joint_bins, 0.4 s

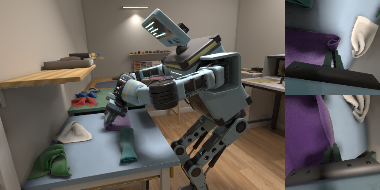R joints 109 32 -85 103 -131 68 -17, 608 -75 795, 53 21 -82, 84 0 55, 8. L joints 117 28 -95 103 50 -70 -9, 605 75 793, 54 -11 -83, 84 0 55, 8. Torso joints 310. Base. Camera 566 949 1162, -17 -95 -25, -98 19 -5

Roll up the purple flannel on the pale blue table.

117 135 122 153 78 128 153 15 120 133 120 153 79 121 157 11 128 128 128 128
